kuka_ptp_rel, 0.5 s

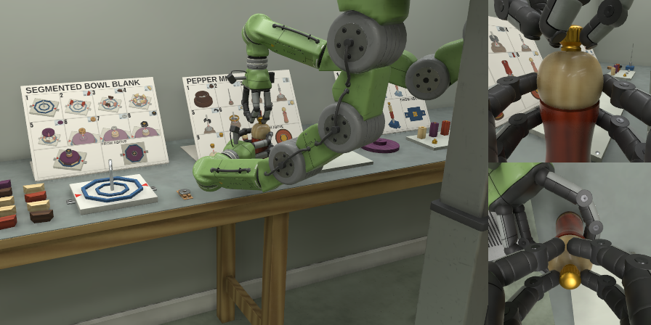R joints -28 45 45 14 48 -132 88, 605 82 191, 0 0 -100, 98 -20 0, 1, tips 18 -11 142, 18 6 141, -18 16 146, -18 -16 146. L joints 13 6 32 37 131 -100 15, 601 66 128, 37 -92 14, -93 -38 0, 49, tips 18 32 146, 18 -33 146, -18 -29 146, -18 29 146. Torso joints 709. Base. Camera -634 949 603, 78 -52 -34, -55 -83 2

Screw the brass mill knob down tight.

R: PTP_REL {A1 1.29, A2 2.57, A3 -3.56, A4 0.74, A5 -0.52, A6 0.24, A7 53.08}
R: GRIP(0.0)
R: SET_thumb({thumb_x 0.0, thumb_y 31.9, thumb_z -18.3})
R: SET_index({index_x 0.0, index_y -40.5, index_z -30.2})
R: SET_middle({middle_x 0.0, middle_y -39.6, middle_z -32.9})
R: SET_ring({ring_x 0.0, ring_y 39.7, ring_z -33.8})
L: PTP_REL {A1 0.01, A2 -0.30, A3 0.66, A4 -0.35, A5 0.01, A6 -0.02, A7 0.01}
L: GRIP(34.0)
